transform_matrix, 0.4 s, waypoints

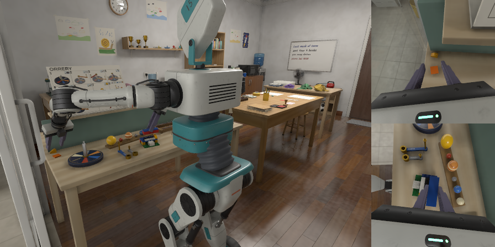R 478 30 86, 10 46 -88, 98 -20 1, 31. L 626 529 65, 57 14 -81, 23 -97 -1, 54. Base. Camera -613 667 517, 73 -62 -30, -65 -76 0
right matrix: 0.175 0.980 0.098 0.478 0.867 -0.201 0.456 0.030 0.467 0.005 -0.884 0.086; gripper: 0.031
left matrix: 0.792 0.225 0.567 0.626 0.180 -0.974 0.136 0.529 0.583 -0.006 -0.812 0.065; gripper: 0.054
base: 0.000 0.000 0.000

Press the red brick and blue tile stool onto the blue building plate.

right matrix: 0.175 0.980 0.098 0.481 0.867 -0.201 0.456 0.050 0.467 0.005 -0.884 0.085; gripper: 0.000
left matrix: 0.798 0.214 0.563 0.627 0.172 -0.977 0.127 0.529 0.577 -0.004 -0.817 0.066
